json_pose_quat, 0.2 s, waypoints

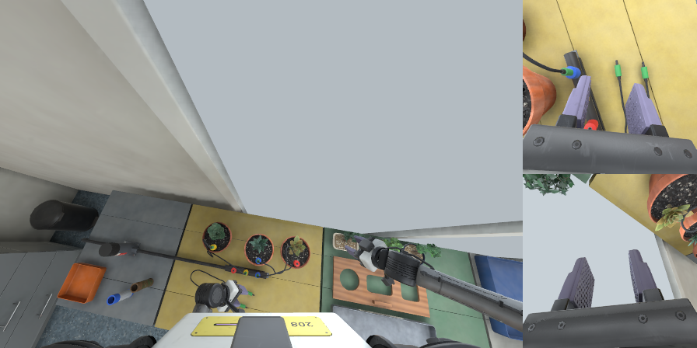R 202 -357 301, 32 27 -91, -64 77 0, 44. L 5 90 157, -22 -53 -82, -78 59 -18, 44. Base. Head 0 69. Camera 216 0 1023, 36 0 -93, 0 -100 0
{"right": {"position": [0.202, -0.357, 0.301], "rotation": [0.201, -0.335, 0.918, 0.073], "gripper": 0.044}, "left": {"position": [0.005, 0.090, 0.157], "rotation": [0.221, 0.400, -0.865, 0.207], "gripper": 0.044}, "base": [0.000, 0.000, 0.000], "head": [-0.002, 1.199]}

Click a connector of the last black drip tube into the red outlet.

{"right": {"position": [0.203, -0.357, 0.301]}, "left": {"position": [-0.009, 0.080, 0.123], "rotation": [0.279, 0.444, -0.821, 0.226]}}
